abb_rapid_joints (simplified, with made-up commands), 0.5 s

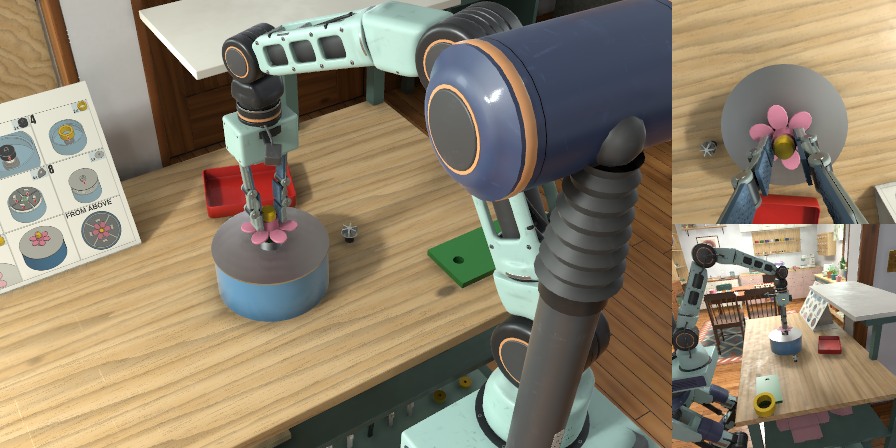R joints -12 21 6 93 -2 67 18, 503 140 152, 0 0 -100, 0 100 0, 28. Torso joints 221. Camera -370 543 932, 65 -40 -64, -53 -85 -1
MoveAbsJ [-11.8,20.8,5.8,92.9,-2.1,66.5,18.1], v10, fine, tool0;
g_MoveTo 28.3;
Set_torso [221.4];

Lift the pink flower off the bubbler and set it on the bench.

MoveAbsJ [-11.8,20.7,5.8,92.0,-2.1,67.7,18.1], v20, fine, tool0;
g_MoveTo 0.0;
